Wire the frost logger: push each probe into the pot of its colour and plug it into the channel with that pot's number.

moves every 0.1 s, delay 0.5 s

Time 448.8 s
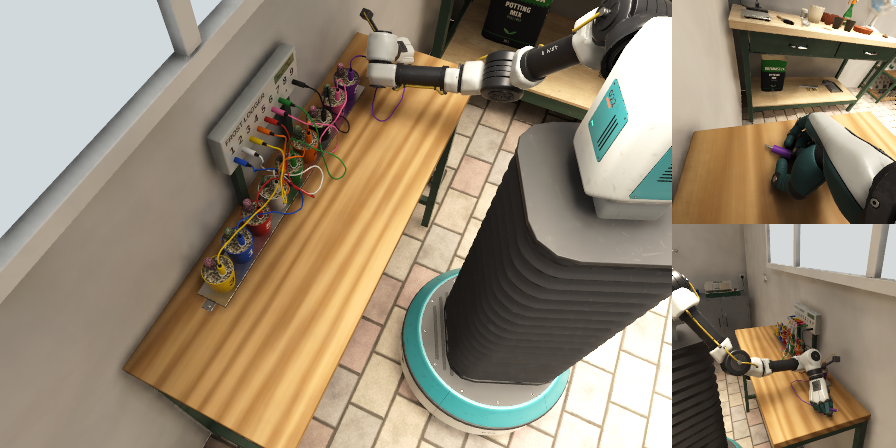C560 R537768545477590538585500552008t518530606i518562608m507543574r490540566l479539559e595716474

Rt501510495i502491495m500500498r500500498l500501498
Rt501519490i503486490m500500497r500500497l501500497
Rt502519490i503484489m500500497r500500497l501501497
Rt502520489i503482488m500500497r500500497l501501497
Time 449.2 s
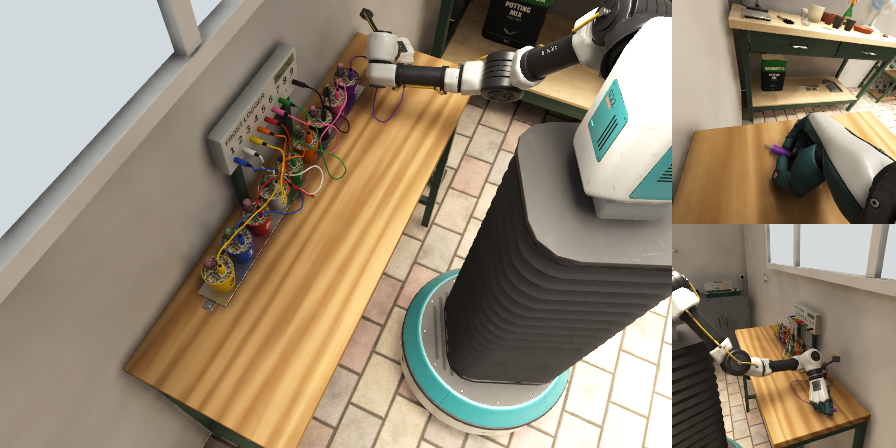C560 R537768545477590538585500552002t518533606i519557608m507543574r490540566l479539559e595716474

Rm500500497r500500497
Rm500500497r500500497l500500498
Rm500500497r500500497l500500498
hold
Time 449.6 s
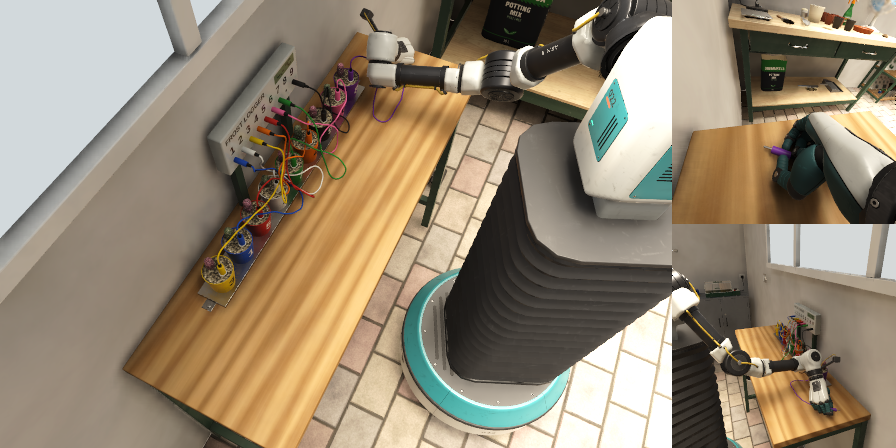C560 R537768545477590538585500552000t518535605i519556607m507543571r490540563l479539557e595716474

R501496498m500500497r500501497l500501498
R501487499
R500478498t503518489i504483488m500501498
R500474495499499501500t502514493i503486492m500501498r500501498l500501499
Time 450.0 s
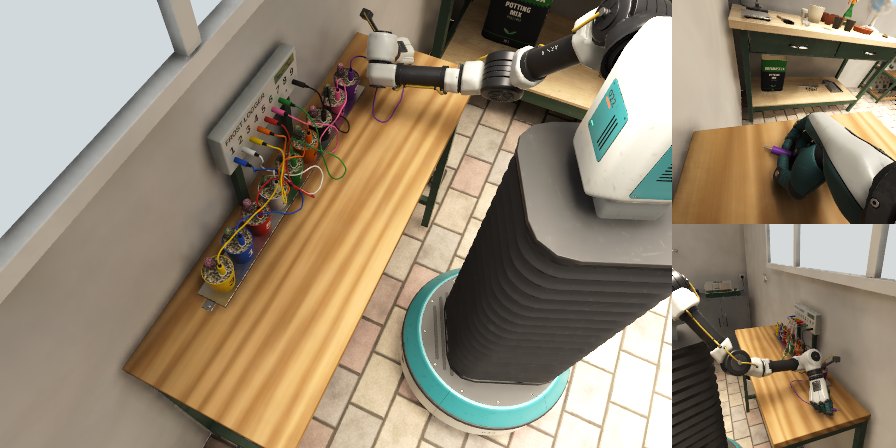C560 R537768545477590538585500552000t518535605i519556607m507543568r490540560l479540554e595716474

R499474487496498503500t501509496i502490495m500501498l500501498
R498474477493497506500t501508496i502491495m500501498r499501499l500501499
R497474465490495508500t501510495i502490494r499502500
R496472456488494510500t502512493i502488492m500501500
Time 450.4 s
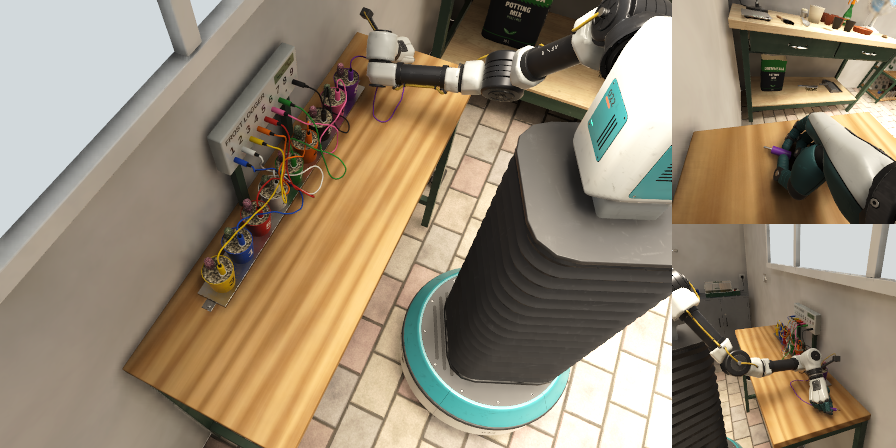C560 R537765545478590538585500552000t518535606i519556608m507543565r490541557l478541552e596716475

R494471450486493512500t502514492i503487491
R492471448485492512500t502516491i503485490
R491472447484491512500t503518489i504483488
R489473447484491513500t503520488i504482487
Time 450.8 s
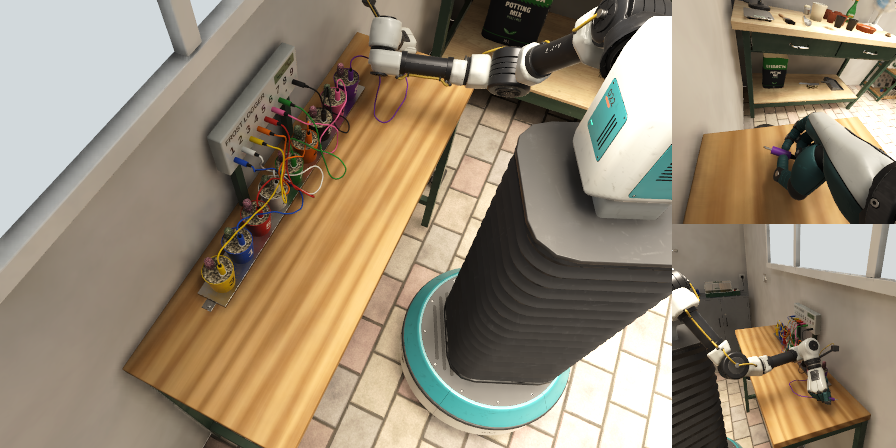C560 R536755538471591530583509555000t518535606i519556608m507545562r490542556l478542550e603717478

R487474447483492513500
R484475446483492513500
R482476446483491513500
R479477446483491514500
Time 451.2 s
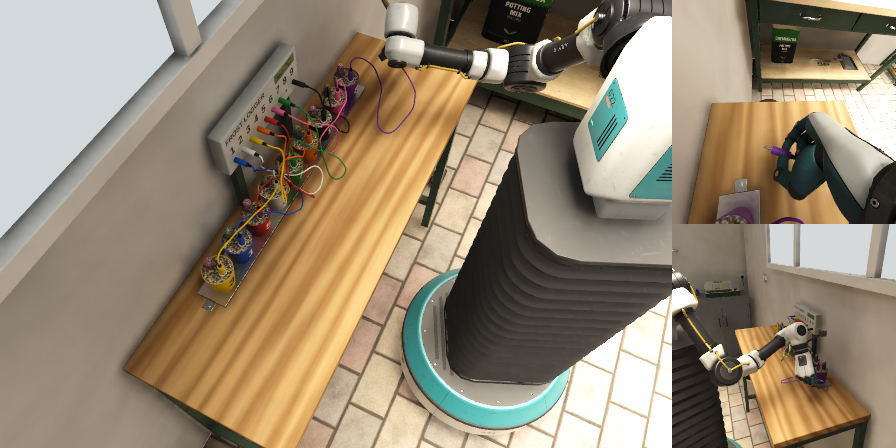C560 R532743516453588508574533559000t518535606i519556608m507545562r490543556l478542550e611716482

R477479448483491514500
R474481448482491514500
R472482448482491514500
R470483448482491514500
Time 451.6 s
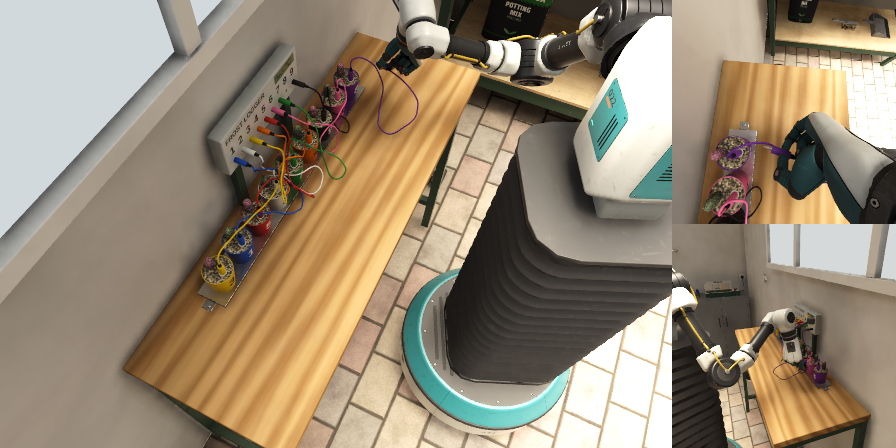C560 R526733494438577483558559556000t518535606i519556608m507545562r490543556l478542550e613715483

R466485450483491514500
R462487455484491514500
R458491471487493511500
R455496495492496506500
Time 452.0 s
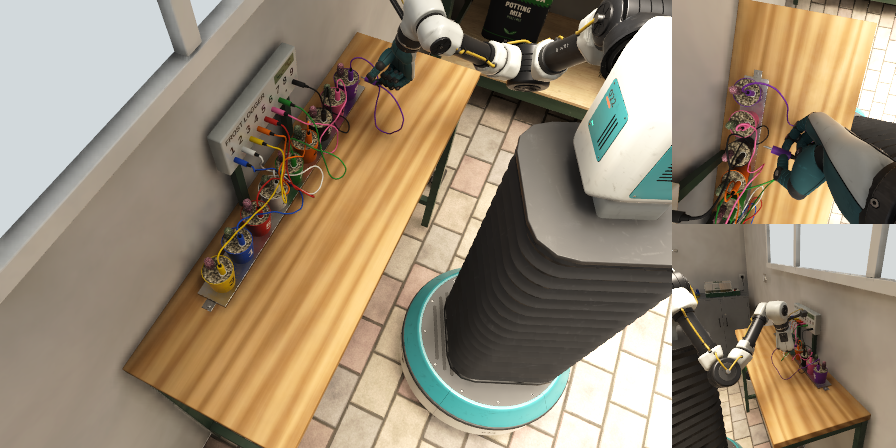C560 R517724471429556458538581545000t518535606i519556608m507545562r490543556l478542550e609718478

R459501511
R468502514500500501500
R480501510
hold
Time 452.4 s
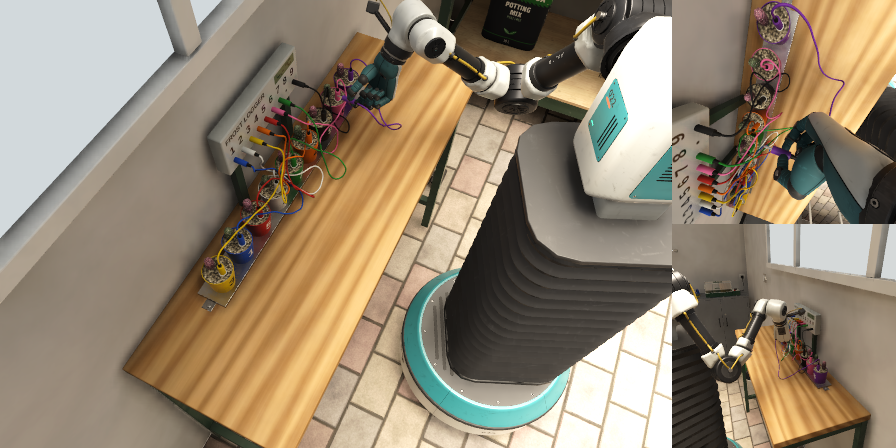C560 R502717451427530438515595527000t518535606i519556608m507545562r490543556l478542550e599722465

Rt503518490i504483488
R502499499t502513493i503486491m500500499r500500499
Rt502509496i502490494l500500499
Rt502508496i502491494
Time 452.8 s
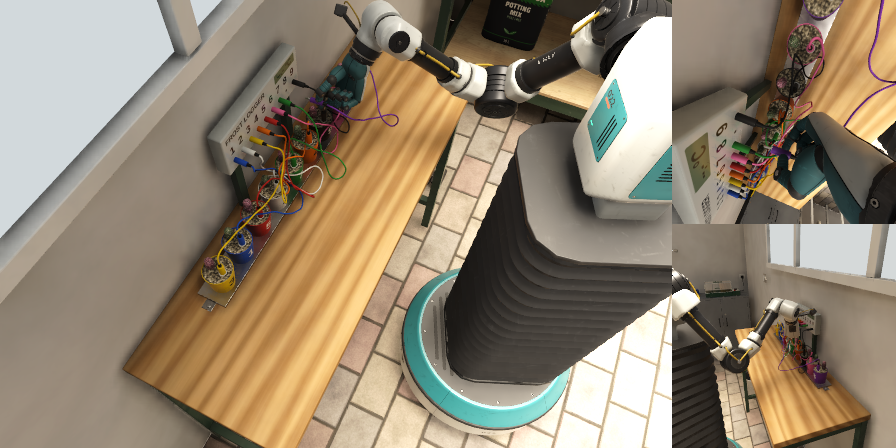C560 R485718455428524435511597523000t518535606i519556608m507545562r490543556l478542550e588718464

Rl501500500
Rm500500501
hold
hold
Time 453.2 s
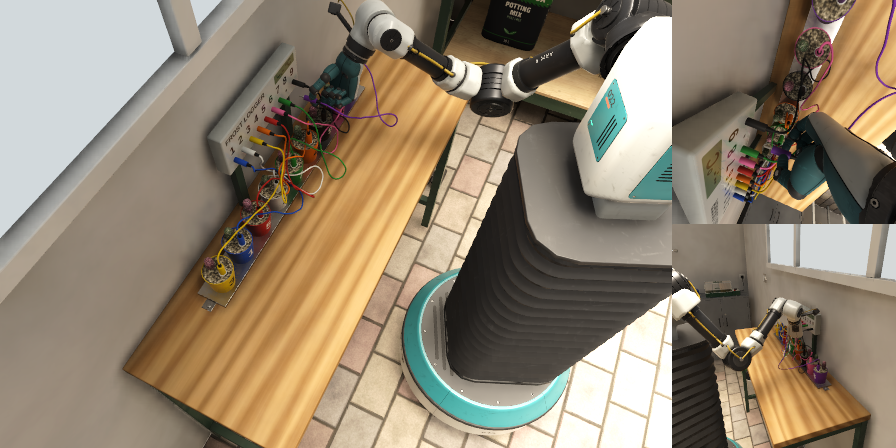C560 R485718455428524435511597524000t518535606i519556608m507546562r490543556l478542550e588717464

R497498500500502501500
R492499503500503501500
R490499504501503501500
R491499504501503501500t500510495i502490495l500500501
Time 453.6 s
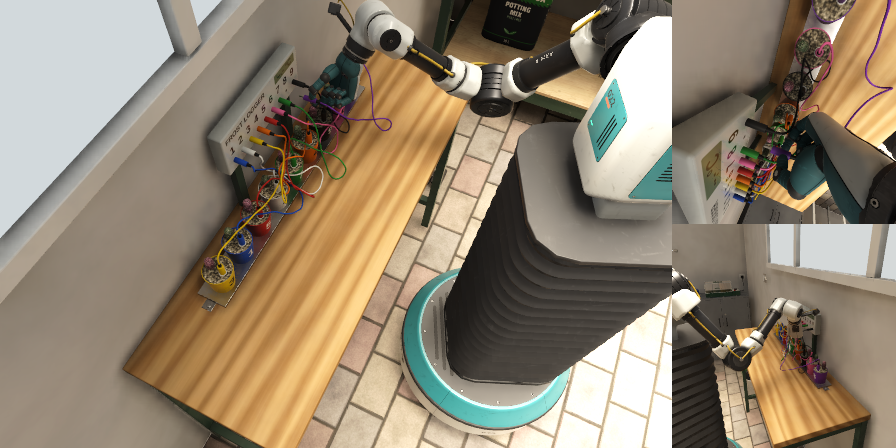C560 R485718455428524435512596524001t519535606i519556608m507545562r490543555l478542550e588717464

R492498503
R494498502
R496498501
hold
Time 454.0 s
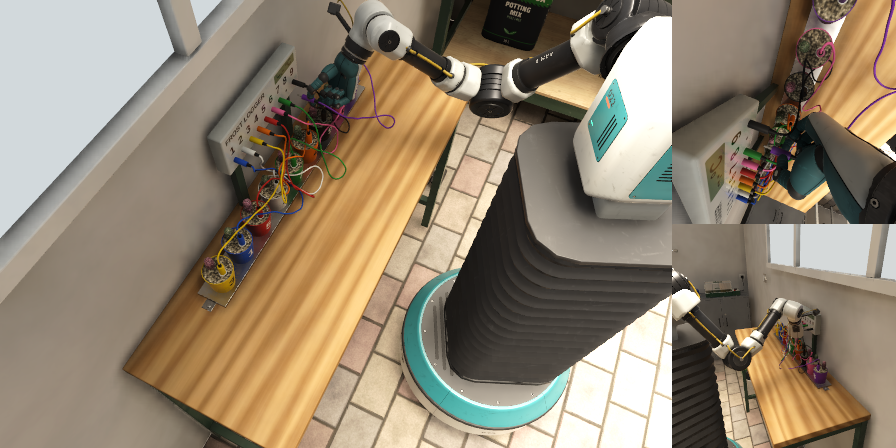C560 R483718456426524437511597523001t519535606i519556608m507546562r490543555l478542550e586717463

hold
hold
hold
hold
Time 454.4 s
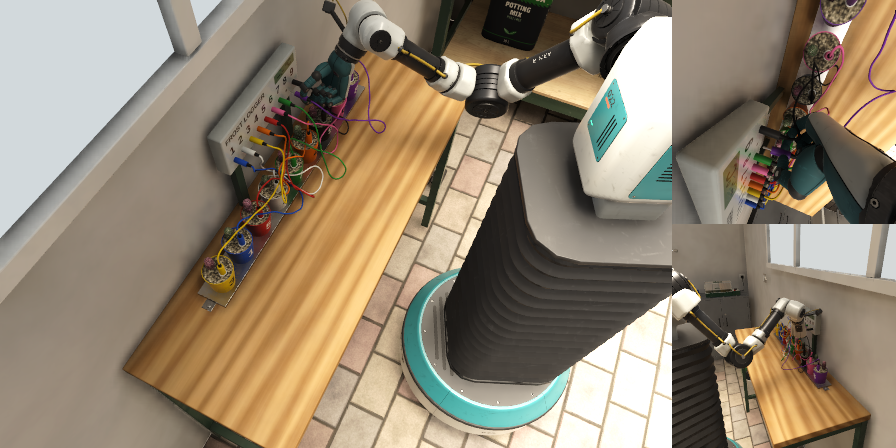C560 R479718458424524439511596524001t517535606i520556608m507546562r490543555l478542551e584716462

R502498498
hold
hold
hold
hold
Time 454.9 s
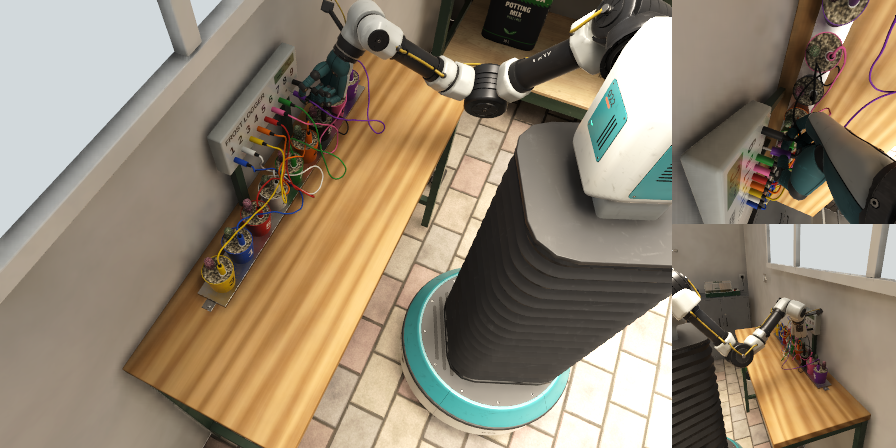C560 R479718458424524439511597524001t517535606i520556608m507546562r490543555l478542551e584716462

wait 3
R501498499499500498500
R500498499498500496500
R500498498498500495500
R500499498498501496500
R501499498499501497500
R501499498499500498500
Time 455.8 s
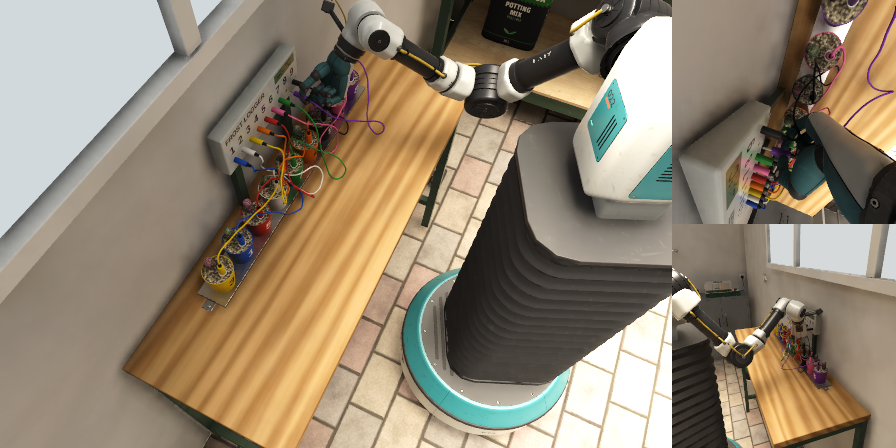C560 R479718458425524439512597523001t517535606i520556608m507546562r490543555l478542551e584716462

hold
R501498499500500499500
hold
hold
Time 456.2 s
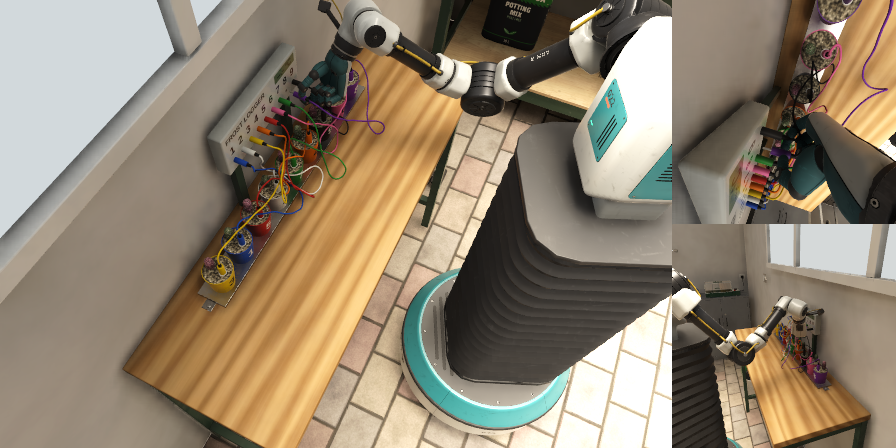C560 R479718458425527439518596520001t517535606i520556608m507546562r490543555l478542551e582714462

hold
hold
hold
hold
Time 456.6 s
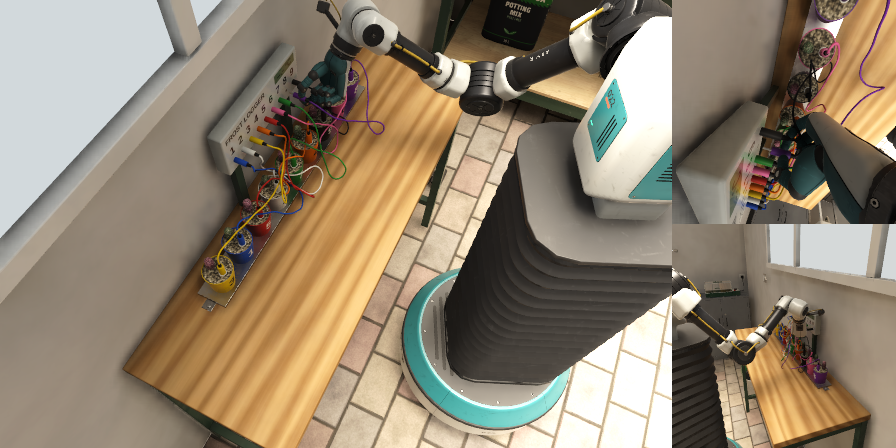C560 R479719457426528439520596520001t517535606i520556608m507546562r490543555l478542551e581714462

R499498500
R498498502500499500500
R497498502
R497498501
R497498501
R497498501
hold
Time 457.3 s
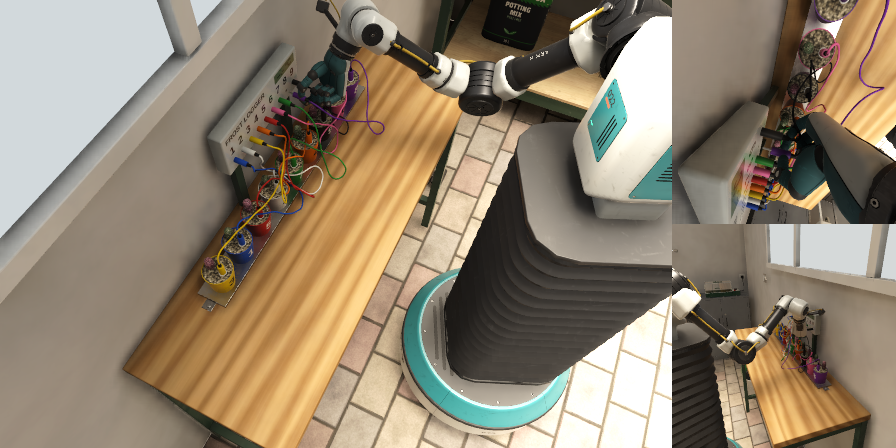C560 R478718458426528438520596520001t517535606i520556608m507546562r490543555l478542551e580714462

R500497499t502511494i501489493
Rt502514493i501487492
R500498499t502513494
Rt502510495i502490494
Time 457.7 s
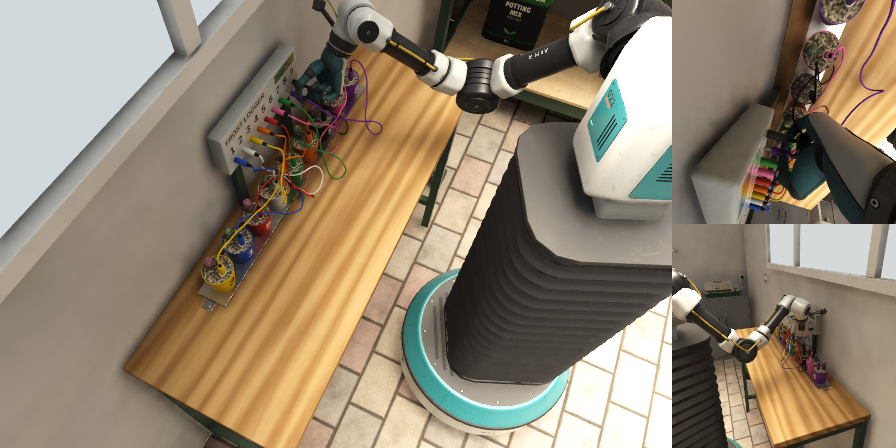C560 R477718459427528438520596520001t517535606i520556608m507546562r490543555l478542551e579712463

Rt502511495i502489494
Rt503514493i503487492
Rt503516492i503485491
R500498500t504520488i504481487
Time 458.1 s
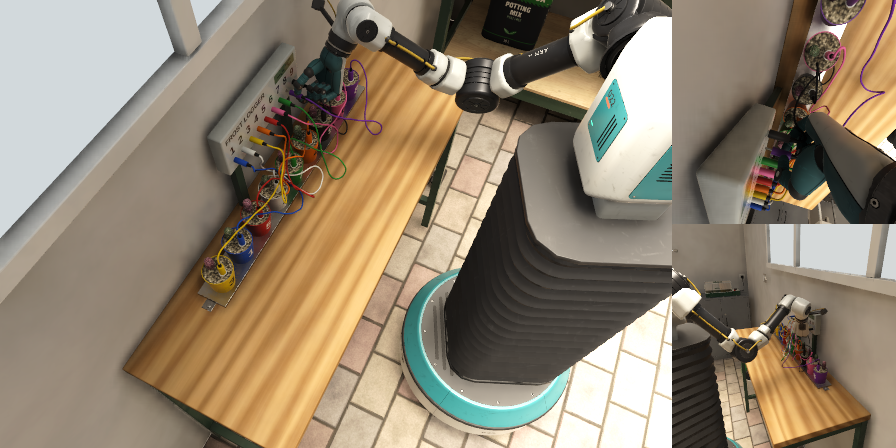C560 R476718459426528438520596520000t516535606i519556608m507546562r490543555l478542551e579712462

R500498501500500499500t503516491i503485490
R498497501i503484490
R497497501500500499500t504519489i504482488
R496497501t504521487i504480486
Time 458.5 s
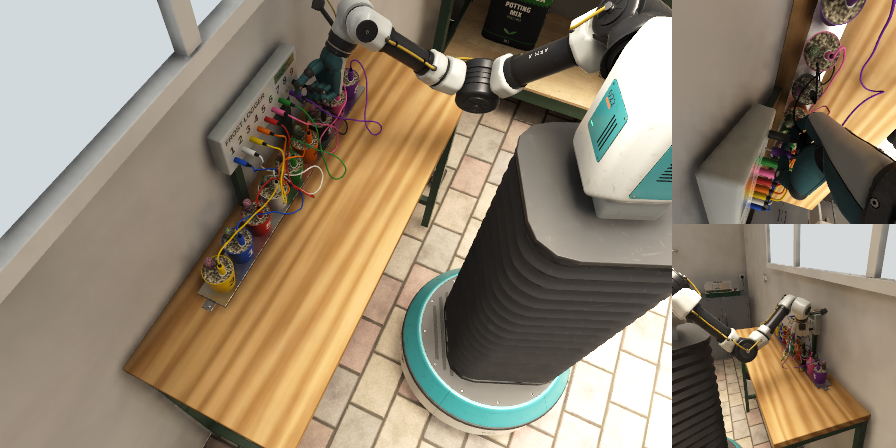C560 R476718459426528438520596520000t516535606i519555608m507546562r490543555l478542551e579712462

R496497502t505523485i505478484
R495497502t505525482i505476481
R495497501i506476481
R495497502
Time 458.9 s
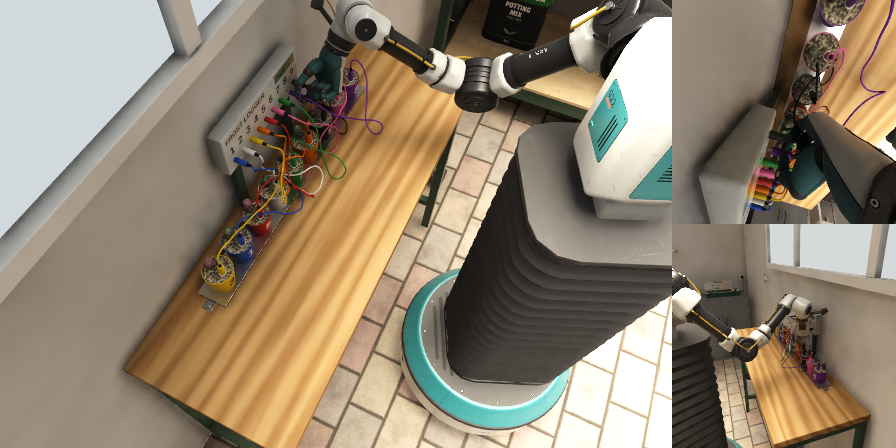C560 R476718459427529438521596519000t516535606i519555608m507546563r490543555l478542551e578712463

R493497503
R492497503
R491497504
R489497504
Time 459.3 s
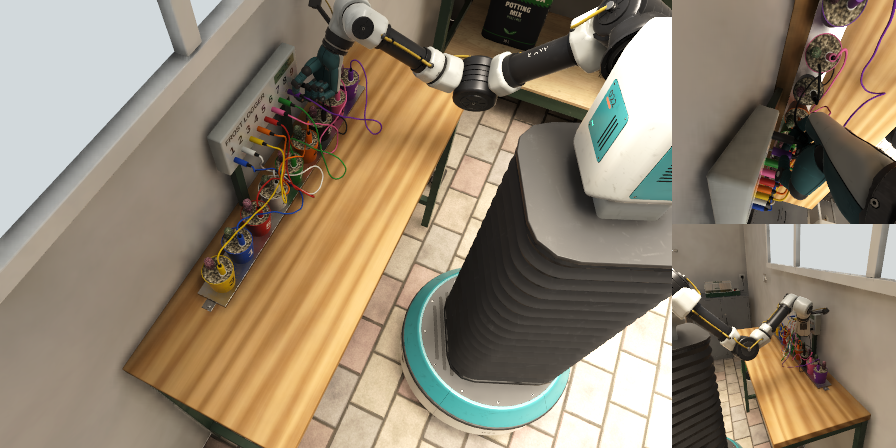C560 R475718460427529438521596519000t516536606i519556608m507546563r490543555l478542551e577711463

R488497505
R489497504
hold
hold
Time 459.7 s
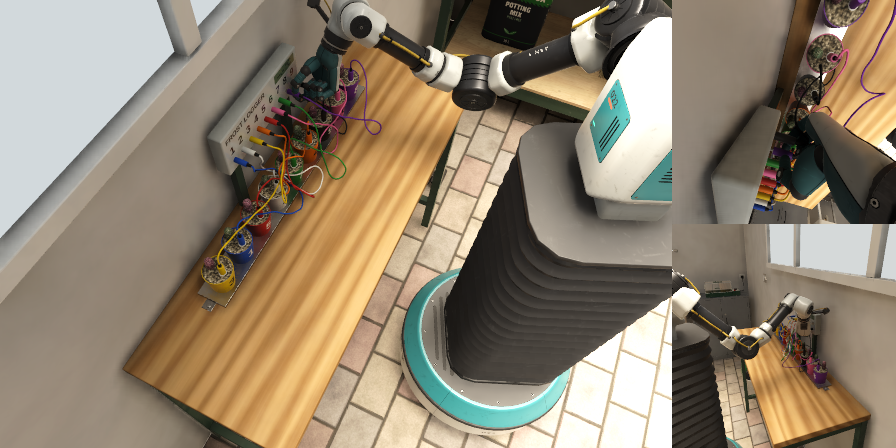C560 R475718460427529438521596519000t514536606i518556609m507546563r490543555l478542551e576710463

hold
R496498501500500500500t507522486i505478483m500499501r500500501l501499501
R500499500t505511495i502491492m500500503r500497503
R501499499t504495500i500507498m500497507r500496506l501497505
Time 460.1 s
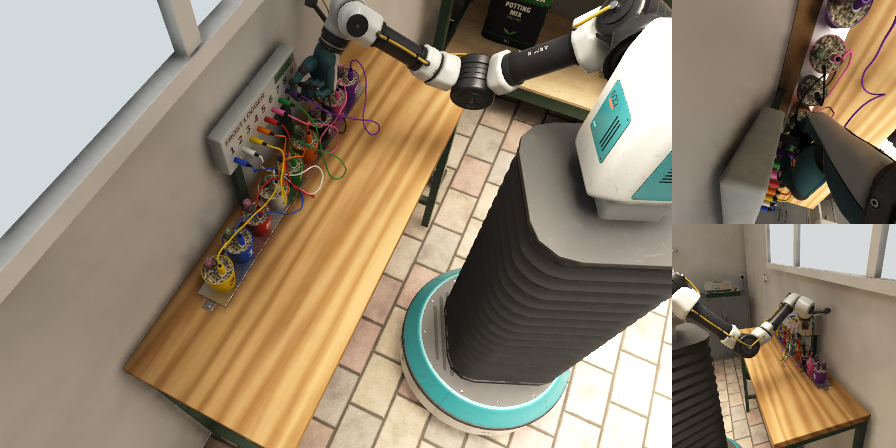C560 R473718461427529438522596519000t514537606i518556609m507546563r490543555l478542551e575709462

Rt503490500i499513499m500499505r500498509l501498508
Rt502488501i498515500m499500504
R502498498t501490501i499509501m499500508
R508497496t500496500i499502500m499500508
R514497495i500499500m500500507r500500501
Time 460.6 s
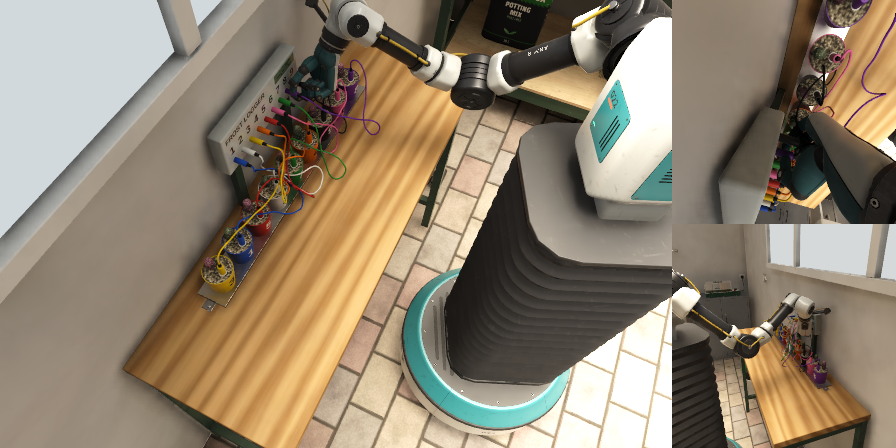C560 R474718461426528438521596519000t514536606i518556608m507545565r490541557l478541552e576710463

R518496496t500501500m500500501
R520496498m500500498
R527495499
R534494497
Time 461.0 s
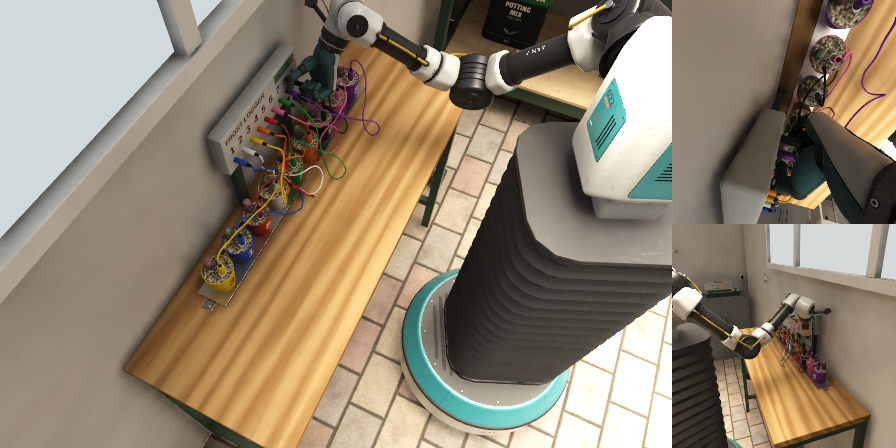C560 R474718461427529438522596519018t517524606i517571608m506543574r490540565l479539559e576710463

R542495488m500500499
R547497477
R546499468
R540500465
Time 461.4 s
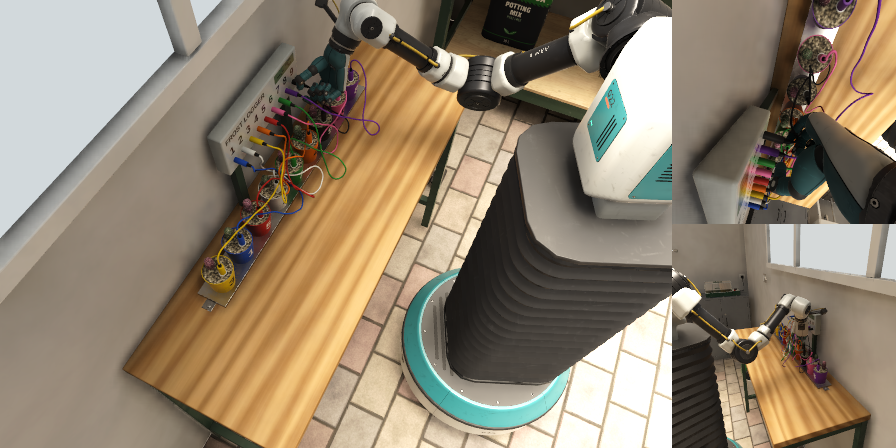C560 R481717460427529438522596519018t517524606i517570608m506543576r490540566l479539559e584714467

R529500470
R520500477
R510500488
R504500495
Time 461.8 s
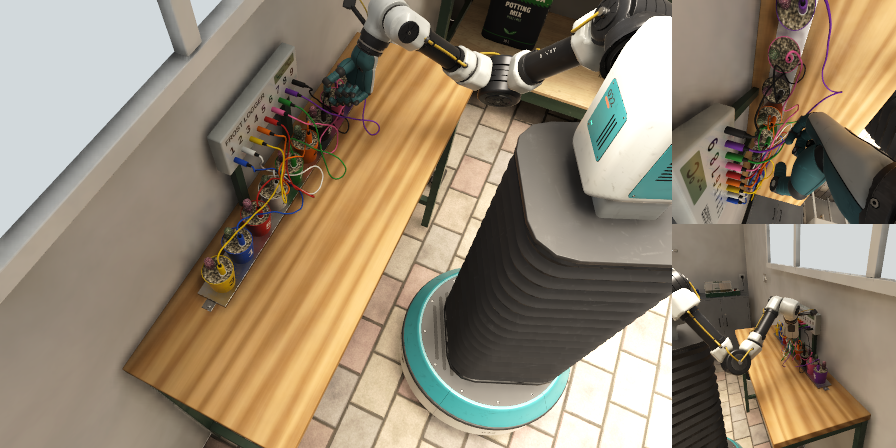C560 R499716454427529439522596519017t517524606i517570608m506543575r490540566l479539559e600720470

R500499499
hold
hold
hold
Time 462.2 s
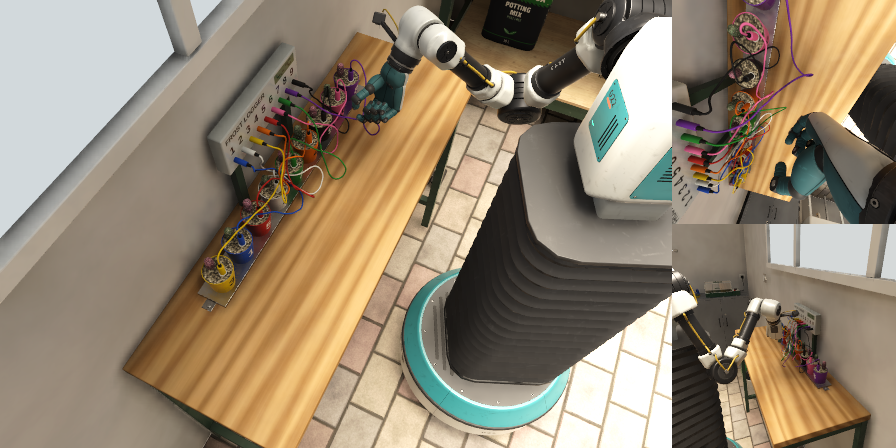C560 R511716443427529438522596519017t517524606i517570608m506543575r490540566l479539559e606725462

hold
R499499498
hold
hold
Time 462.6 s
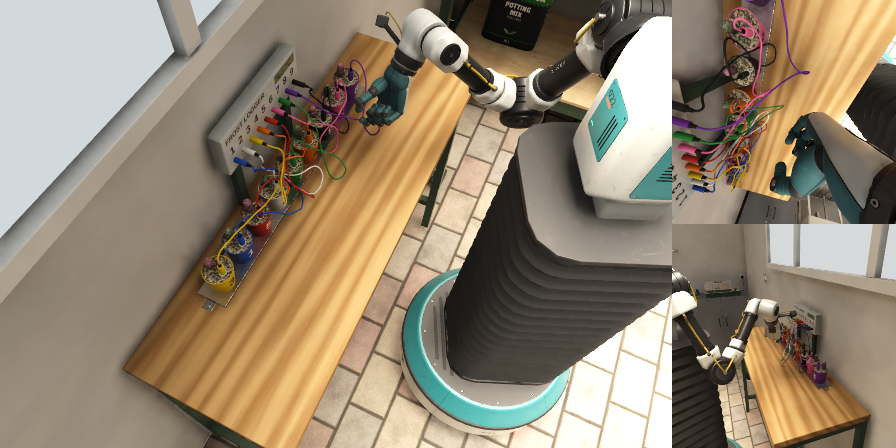C560 R511717443427529438522596519017t517524606i517570608m506543575r490540566l479539559e606725462

R500499498
hold
hold
hold
hold
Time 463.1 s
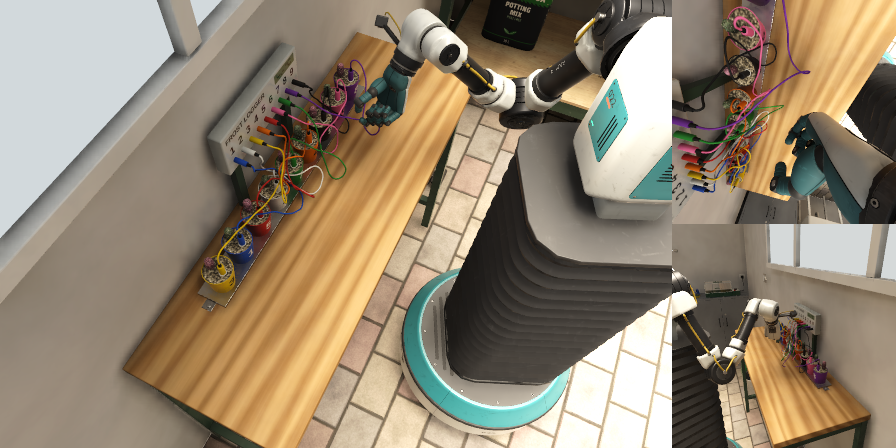C560 R511717443427529438522596519017t517524606i517570608m506543575r490540566l479539559e605725461

hold
hold
hold
hold
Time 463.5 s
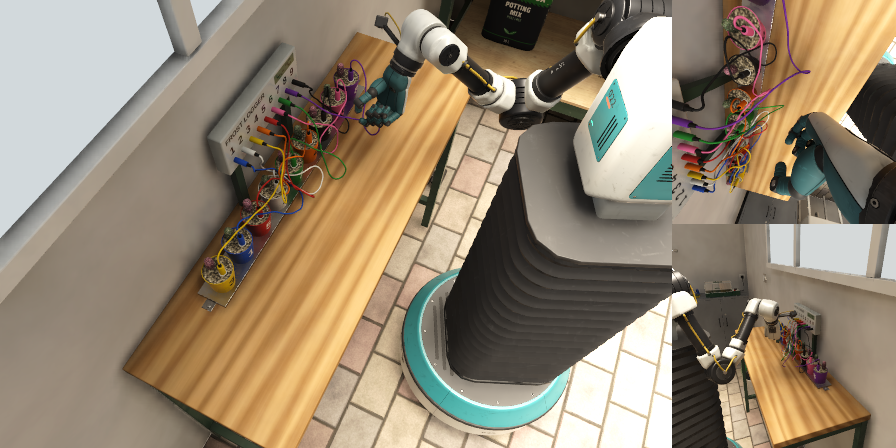C560 R511717443427529438522596519017t517524606i517570608m506543575r490540566l479539559e605725461

hold
hold
hold
hold
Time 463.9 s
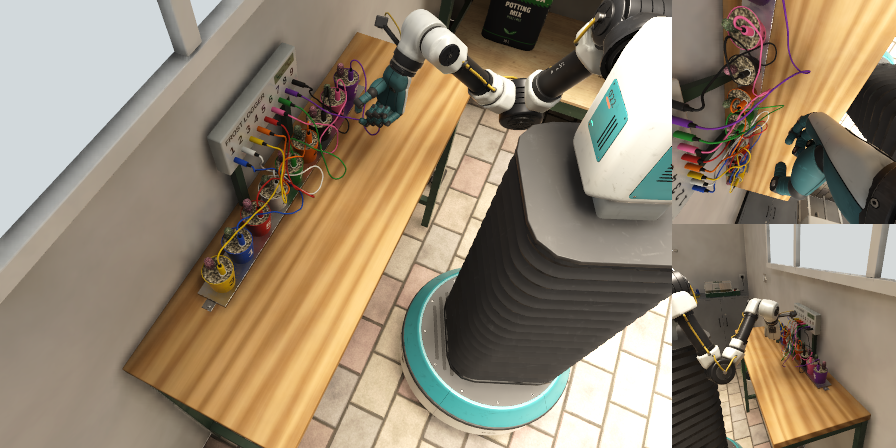C560 R511717443427529438522596519017t517524606i517570608m506543575r490540566l479539559e605725461

hold
hold
hold
hold
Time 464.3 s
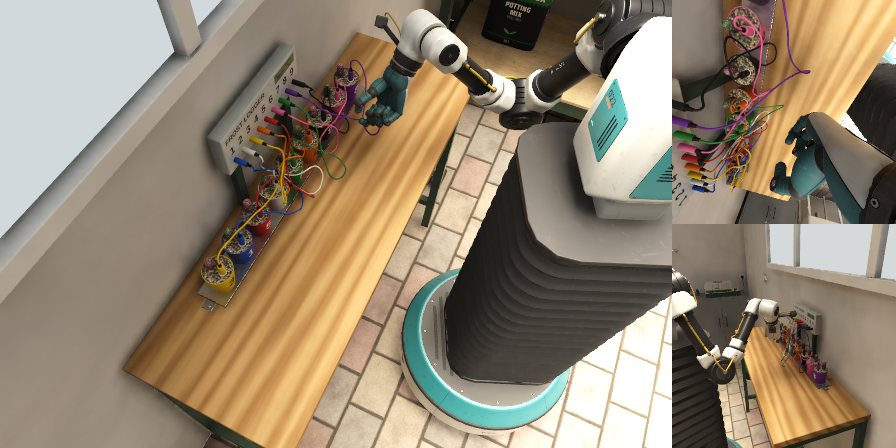C560 R511717443427529438522596519017t517524606i517570608m506543575r490540566l479539559e605725461

done
